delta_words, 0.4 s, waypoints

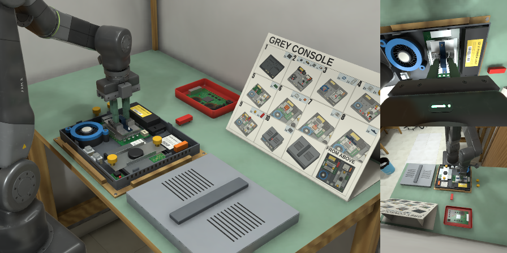R -194 682 1186, 0 100 0, 78 0 63, 24. Base. Camera 734, 0 52 86, 100 0 0

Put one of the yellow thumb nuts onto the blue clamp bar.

R left 1 up 34 away 2 tipaway 0 B500500500
